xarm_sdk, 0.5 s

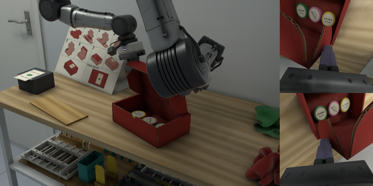R 267 -125 1024, -17 43 -89, -33 82 46, 0. L 169 102 1025, 16 -31 -94, -40 85 -35, 0. Base. Camera -171 -1025 1472, 27 87 -42, 95 -30 0
right.set_servo_cartesian([267.2, -124.7, 1023.7, 152.5, 0.4, -158.3])
right.set_gripper_position(0)
left.set_servo_cartesian([168.8, 102.4, 1025.3, -159.6, 0.3, -154.4])
left.set_gripper_position(0)
base.move(0.0, 0.0, 0.0)

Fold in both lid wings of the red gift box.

right.set_servo_cartesian([225.0, -138.5, 987.1, 152.2, 0.0, -158.3])
right.set_gripper_position(1)
left.set_servo_cartesian([130.9, 80.4, 990.7, -166.8, -0.2, -154.3])
base.move(0.0, -0.1, 0.0)
